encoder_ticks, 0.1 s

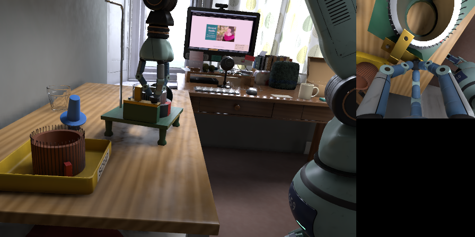R joints 19 12 97 4 60 168, 440 -148 157, 0 0 -100, -99 16 0, 13, tips 0 -15 147, 12 7 146, -12 8 146. Torso joints 151. Base. Camera 386 611 320, -2 -95 -30, -100 0 8
2263,2186,3150,2095,2732,3964,13,0,-15,147,12,7,146,-12,8,146,151,0,0,2048

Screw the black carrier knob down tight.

2262,2190,3155,2095,2724,3971,20,0,-15,147,16,13,149,-17,8,149,151,0,0,2048
